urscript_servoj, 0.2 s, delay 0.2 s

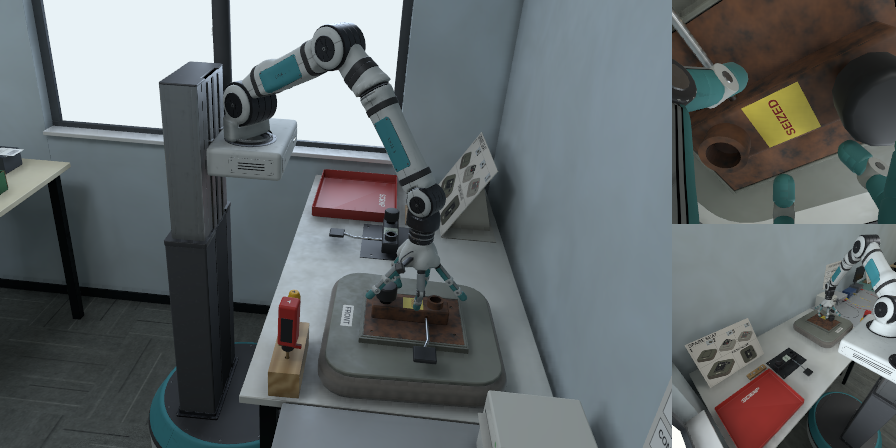R joints 35 51 91 0 38 -132, 532 -331 157, 0 0 -100, -12 99 0, 85, tips 0 -51 147, 113 -37 129, 30 41 147, -30 41 147, -113 -37 129. Torso joints 826. Base. Camera 393 -1548 948, -4 89 -45, 100 8 5
servoj([0.6127, 0.8892, 1.5952, 0.0037, 0.6595, -2.3074])
rq_move(118)
set_thumb([0.000, -0.051, 0.147])
set_index([0.113, -0.037, 0.129])
set_middle([0.030, 0.041, 0.147])
set_ring([-0.030, 0.041, 0.147])
set_little([-0.113, -0.037, 0.129])
set_torso([0.826])
set_base([0.000, 0.000, 0.0000])

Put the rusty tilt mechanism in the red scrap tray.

servoj([0.6126, 0.9767, 1.5621, 0.0044, 0.6057, -2.3078])
rq_move(119)
set_middle([0.029, 0.041, 0.147])
set_ring([-0.029, 0.041, 0.147])
set_base([0.000, 0.000, -0.0001])
